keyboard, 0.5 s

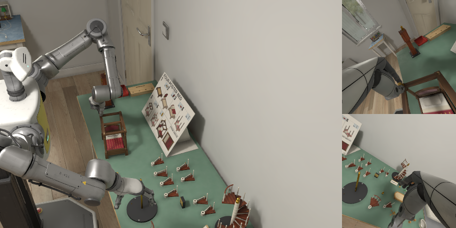R -112 1066 791, 0 100 0, 97 0 25, 104, tips 9 -10 133, 25 112 135, 7 113 135, -11 113 131. L -348 1188 1449, 1 100 0, 50 0 -87, 0, tips 17 -41 133, 17 -62 135, 7 -49 68, -11 -47 60. Base. Camera 1376, 2 63 77, 100 -3 0

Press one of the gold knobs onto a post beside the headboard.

L> r9
